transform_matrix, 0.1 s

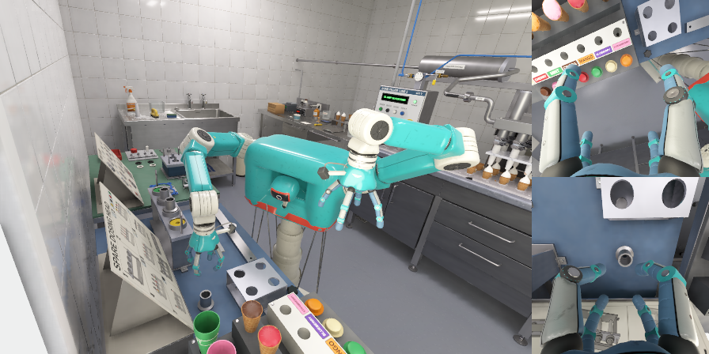R 532 -28 159, 0 0 -100, 94 34 0, 56, tips 0 -35 123, 35 0 123, 0 35 123, -34 0 123. L 391 322 417, 0 0 -100, 0 -100 0, 126, tips 0 73 123, 73 0 123, 0 -73 123, -73 0 123. Base. Camera 988 439 736, -79 -48 -39, -55 83 8
right matrix: -0.338 0.941 0.001 0.532 0.941 0.338 0.001 -0.028 0.001 0.002 -1.000 0.159; gripper: 0.056; thumb: 0.000 -0.035 0.123; index: 0.035 0.000 0.123; middle: 0.000 0.035 0.123; ring: -0.034 0.000 0.123
left matrix: 1.000 0.000 -0.002 0.391 0.000 -1.000 0.000 0.322 -0.002 0.000 -1.000 0.417; gripper: 0.126; thumb: 0.000 0.073 0.123; index: 0.073 0.000 0.123; middle: 0.000 -0.073 0.123; ring: -0.073 0.000 0.123
base: 0.000 0.000 0.000

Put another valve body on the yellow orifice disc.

right matrix: -0.337 0.941 0.006 0.536 0.941 0.337 0.004 -0.021 0.002 0.008 -1.000 0.110; middle: 0.000 0.035 0.124; ring: -0.035 0.000 0.123
left matrix: 1.000 0.001 -0.001 0.390 0.001 -1.000 0.000 0.322 -0.001 0.000 -1.000 0.417
